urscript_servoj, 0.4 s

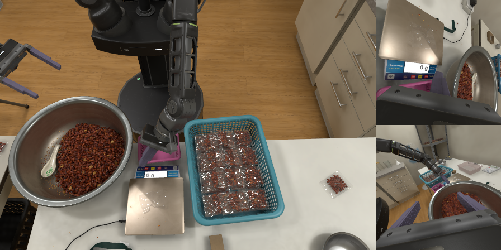R joints 69 14 41 104 37 71 66, 490 -262 298, 32 82 -47, 92 -38 -3, 110. L joints -17 55 -23 76 50 39 143, 695 25 102, 32 -53 -79, -16 -85 50, 0. Torso joints 526. Camera 1023 179 919, -50 0 -87, 2 100 -1
servoj([1.2096, 0.2388, 0.7123, 1.8178, 0.6481, 1.2394, 1.1487]) # right
rq_move(0) # right
servoj([-0.2993, 0.9614, -0.3948, 1.3323, 0.8675, 0.6889, 2.4991]) # left
rq_move(255) # left
set_torso([0.526])

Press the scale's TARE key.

servoj([-0.2650, 1.0164, -0.3733, 1.2986, 0.8803, 0.6829, 2.4698]) # left
